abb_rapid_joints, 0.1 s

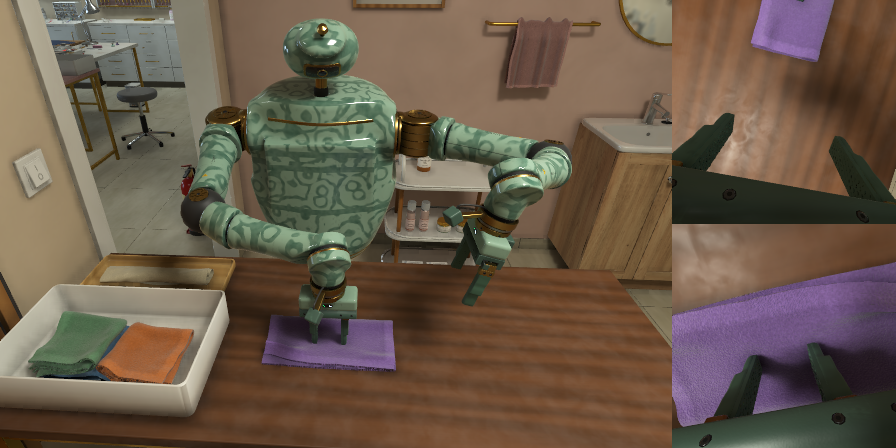R joints 86 1 -88 73 112 -106 106, 496 46 21, -1 1 -100, -1 -100 -1, 49. L joints 97 63 -77 101 139 -112 -14, 483 301 170, 0 -26 -97, -100 -1 0, 100. Torso joints 296. Base. Camera 1153 99 686, -86 -5 -51, -6 100 0
T_ROB_R: MoveAbsJ [86.2,1.3,-88.3,72.9,111.6,-105.9,105.7], vmax, fine, tool0;
T_ROB_R: g_MoveTo 48.9;
T_ROB_L: MoveAbsJ [96.6,63.1,-76.7,101.4,139.4,-111.8,-13.6], vmax, fine, tool0;
T_ROB_L: g_MoveTo 100.1;
Set_torso [296.3];
Set_base [0.0,0.0,0.0];

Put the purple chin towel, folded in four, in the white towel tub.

T_ROB_R: MoveAbsJ [86.2,1.2,-88.3,72.8,111.6,-105.9,105.6], vmax, fine, tool0;
T_ROB_R: g_MoveTo 43.3;
T_ROB_L: MoveAbsJ [96.6,63.1,-76.7,101.3,139.5,-111.9,-13.5], vmax, fine, tool0;
Set_base [0.0,-0.1,0.0];
